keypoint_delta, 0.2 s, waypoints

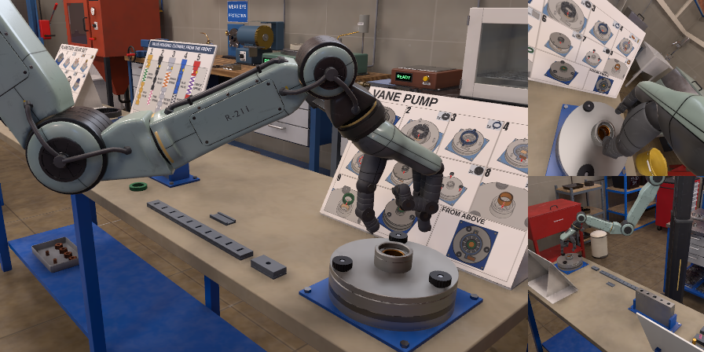R 195 301 703, 0 100 0, 98 0 18, 37, tips 22 22 147, 19 103 153, 8 52 90, -14 48 80. Base. Camera 430, 0 31 95, 100 0 0

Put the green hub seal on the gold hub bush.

R500500499454501492545501508t497465501i501522495m500500501r501500501 B500500500
